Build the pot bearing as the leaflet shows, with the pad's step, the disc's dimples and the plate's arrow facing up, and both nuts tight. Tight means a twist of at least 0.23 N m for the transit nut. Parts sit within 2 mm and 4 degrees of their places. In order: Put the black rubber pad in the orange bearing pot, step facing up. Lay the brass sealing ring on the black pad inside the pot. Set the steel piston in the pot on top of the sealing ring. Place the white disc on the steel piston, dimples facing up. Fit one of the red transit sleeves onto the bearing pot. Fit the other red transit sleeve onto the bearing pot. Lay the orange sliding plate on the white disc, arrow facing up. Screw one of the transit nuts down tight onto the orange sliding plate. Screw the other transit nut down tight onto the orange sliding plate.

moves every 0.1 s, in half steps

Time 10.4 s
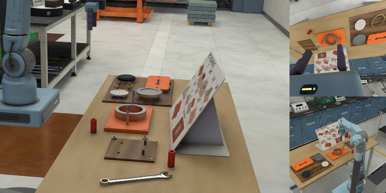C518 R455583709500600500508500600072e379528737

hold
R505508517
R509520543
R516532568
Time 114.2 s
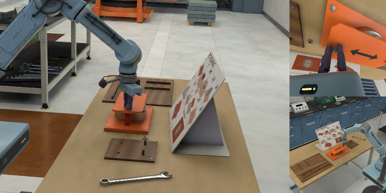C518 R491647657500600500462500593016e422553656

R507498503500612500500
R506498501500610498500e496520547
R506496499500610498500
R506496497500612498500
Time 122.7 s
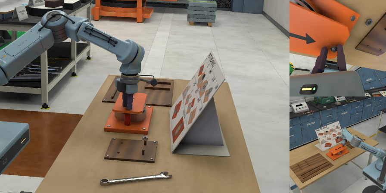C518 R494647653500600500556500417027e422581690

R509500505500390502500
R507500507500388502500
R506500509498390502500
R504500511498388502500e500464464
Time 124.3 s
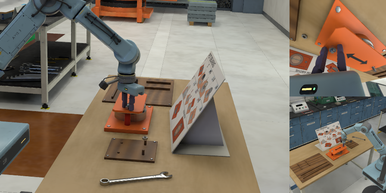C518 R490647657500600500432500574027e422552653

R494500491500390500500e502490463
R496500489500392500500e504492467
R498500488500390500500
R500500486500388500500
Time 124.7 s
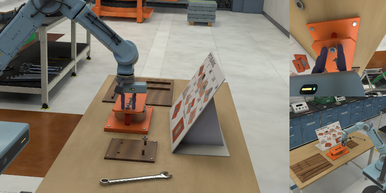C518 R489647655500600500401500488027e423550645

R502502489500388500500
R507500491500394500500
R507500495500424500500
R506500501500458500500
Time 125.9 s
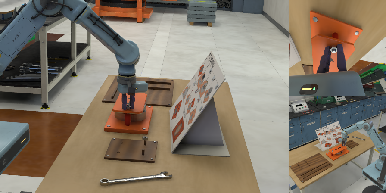C518 R490647654500600500406500467018e425551640

R499500508500614500500
R501500508500614498500e489504544
R503500508500614498500e490506546
R503498508500614500500e493510544
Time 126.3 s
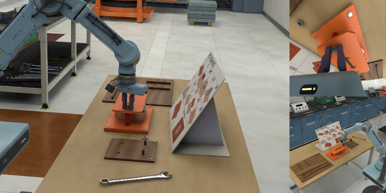C518 R490647656500600500414500551016e423552649

R505498507500612500500e493512544
R505498505500612498500e493512544
R507498505500614498500
R507498503500612498500
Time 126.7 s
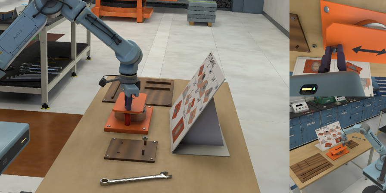C518 R492647657500600500472500596016e422555658

R506498501500612498500
R506498499500612498500e498524547
R506498497500612500500
R505498495500614500500
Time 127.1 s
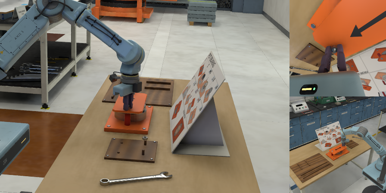C518 R493647657500600500563500578016e422560668

R503496495500614498500
R503496493500614498500e498534549
R501496494500614498500
R499496494500614498500
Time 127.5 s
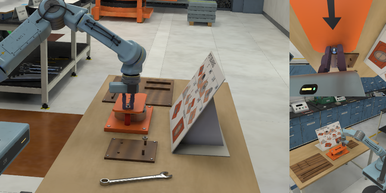C518 R494648655500600500600500501016e422567678

R497496494502612498500
R495496495502610498500e499542543
R493496495502612498500
R491496495500612498500
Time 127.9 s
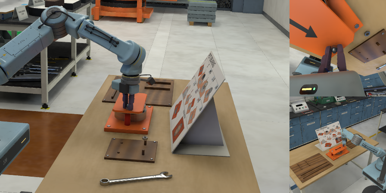C518 R494648653499600500566501425016e422576687

R491496497500604498500
R492496499500566498500
hold
R496496503
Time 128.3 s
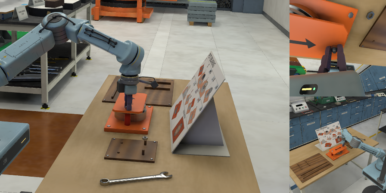C518 R493648653500600500532500405016e422583692

hold
R496496503500498500511
R498496500500496500500
R500498498500484500500
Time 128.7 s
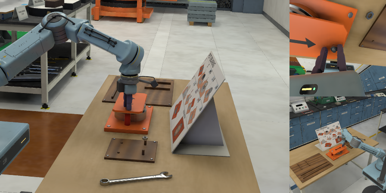C518 R493647653500600500534500406027e422583692

R504500499500446502500
R508500501498408502500e503464469
R509500505498392502500
R508502509500390502500
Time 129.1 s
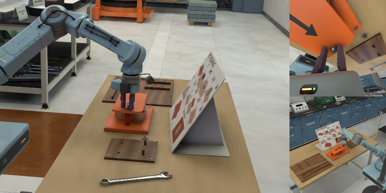C518 R495647654500600500586500448027e423575686

R506500509500390502500
R504500511500390500500
R500500512500390500500e498466464
R498500511498390502500
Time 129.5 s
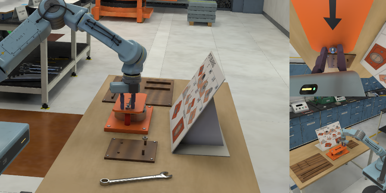C518 R495647656500600500595500530027e422566677

R494500511498388502500
R493500509500390500500
R491500506500390500500
R491500506498390502500
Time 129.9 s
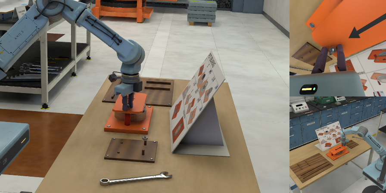C518 R493647658500600500540500592027e422559667

R489500504498390502500e498478466
R488500500500392500500e496478466
R487500498500390500500
R489500496500390500500
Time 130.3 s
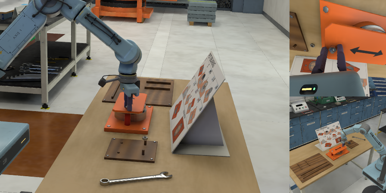C518 R491647658500600500458500591027e422554659

R491500493498390500500
R492500489498392500500
R492500491500392502500
R494500489500390502500e505492461
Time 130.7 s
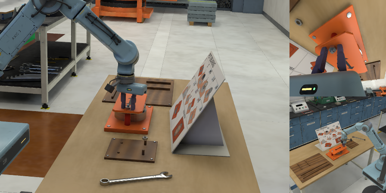C518 R489647656500600500404500529027e423551648

R498500488500392500500e506494464
R500500488500388500500e507496460
R504500487500390500500e509498460
R506500489500394500500e512502461
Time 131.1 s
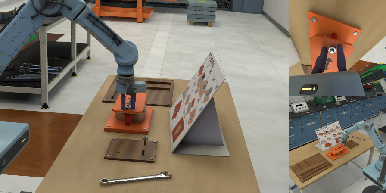C518 R489647654500600500415500448027e424550640

R507500495500424500500e510504474
R506500501500456502500e508504486
R505500503500480502500
hold
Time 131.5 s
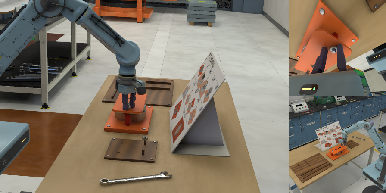C518 R491647654500600500434500425027e426551636

hold
hold
R500500502500506500473
R500500502500518498500
R499500504500556498500
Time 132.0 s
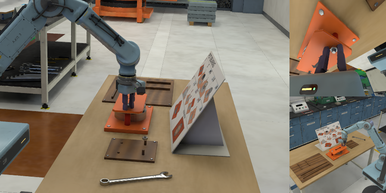C518 R491647654500600500430500429018e426551637

R497500507500594500500
R497500509502610500500
R497500509500614500500
R499500508500614500500e490504546
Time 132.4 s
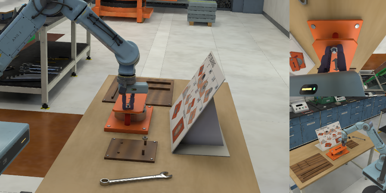C518 R490647655500600500400500499016e424551644

R501500508500612498500e490506548
R503500508500612498500e492508546
R505500507500614498500
R505500505500612498500
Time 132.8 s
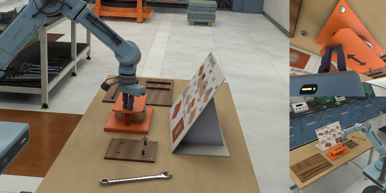C518 R491647657500600501434499575016e423553654

R507500503500612498500
R507500503500612498500
R508500501500614498500e496522549
R508500499498612498500e497526551
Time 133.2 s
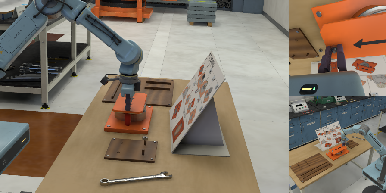C518 R492647657500600501514499599016e422557663

R506500497500614500500e498528547
R505498495500612500500
R505498495500612500500
R503498493500612498500
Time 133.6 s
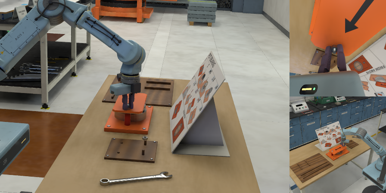C518 R494648656500600500585500553016e422563673

R501498494500612498500
R499498492500610498500e500538547
R497498494500606498500e500542547
R497498494500588498500
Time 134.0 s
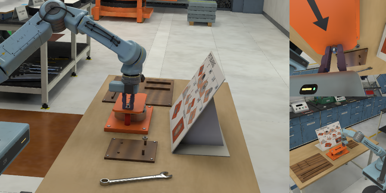C518 R494648655499600500596501473016e422571682

R495498497500564498500
R496498499500554498500
R496498499500548498500
R496498501500530498500
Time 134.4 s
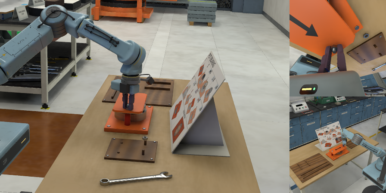C518 R494648654500600500579500438016e422576686

hold
R498498500500504500500
hold
hold
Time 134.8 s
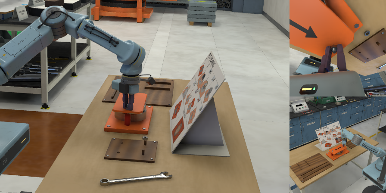C518 R494648654500600500573500432016e422576687

R496498501500522500500
R496498501500540500500
R496498501500530500500
R496498501500512500500
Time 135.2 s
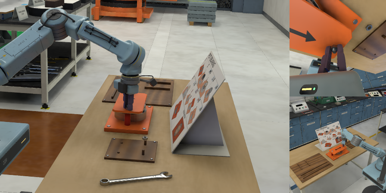C518 R494648653500600500560500420016e422579689

hold
hold
R494498501500550498500
R490498500502590498500e500546535
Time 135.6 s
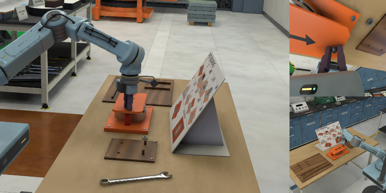C518 R493648653500600500539500408017e422580690

R492498501502566500500e500538526
R495500505500528500500e500514510
R497500505
hold
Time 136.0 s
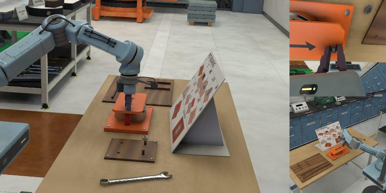C518 R493647653500600499519499402018e422585693

R497500505502500502510
R497500505502500502509
hold
hold
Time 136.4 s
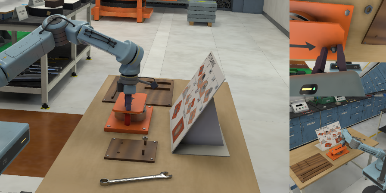C518 R493647653500600500518500402027e422585693

hold
hold
R496486503
R498470498500494502500
R501462496500470500500
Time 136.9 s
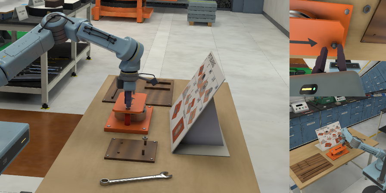C518 R493643653500600500522500403027e422583692

R505468491500442500500
R509480484500420502500
R513490480498406502500
R516498477498400502500e514462449
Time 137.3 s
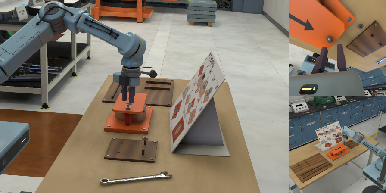C518 R494640650500600500569500427027e422572683

R516502475500400502500e516468449
R516506475500400502500
R514508477498404500500
R515510479498404500500
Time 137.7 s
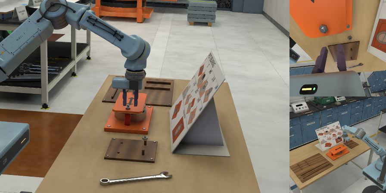C518 R498641644500600500600500504027e425565672

R515512479500400502500
R514514477500400502500
R515514479500404500500
R513516480500402500500e517494459
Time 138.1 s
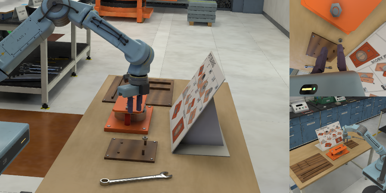C518 R502644639500600500569500572027e429561660

R513518480498400502500
R511520484498404502500
R511520482500402500500
R509520484500402500500
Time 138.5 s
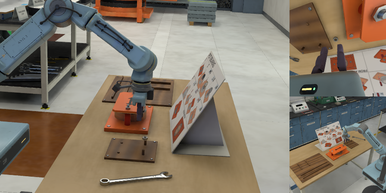C518 R504648635500600500502500600027e433561650

R510522486500402500500
R508526488500400500500
R506526489500402500500
R505526493500402500500e513506467
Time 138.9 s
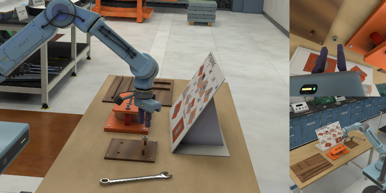C518 R506653633500600500439500580027e436561640

R503526495500410500500
R500516498500444500500
hold
hold
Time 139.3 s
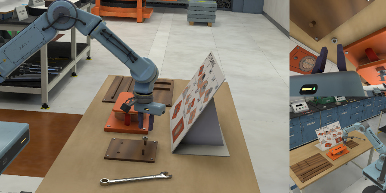C518 R506656633500600500411500546027e438562636

R500500500
R500504500
R500522502
R503538504500502500500
R503540504
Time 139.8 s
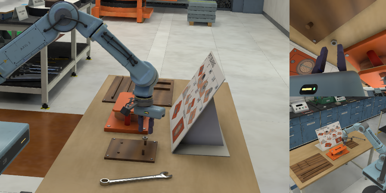C518 R506661633500600500412500547027e440564637

R502530502
R502520500
R502516498
R502508498
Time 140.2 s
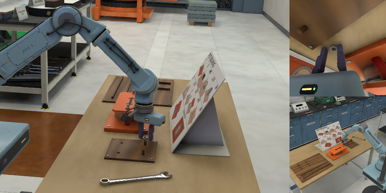C518 R507666633500600500412500547027e442567637

R500502500
hold
hold
R500500500500500500473
hold
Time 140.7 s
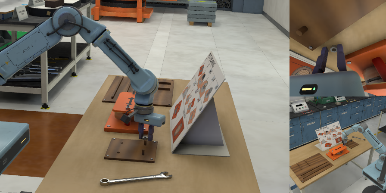C518 R507666633500600500412500547021e442567637

hold
hold
hold
hold
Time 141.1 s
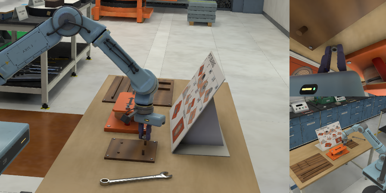C518 R507666633500600500412500547016e442567637

hold
hold
R500472502500488500500
R499442508500472500500
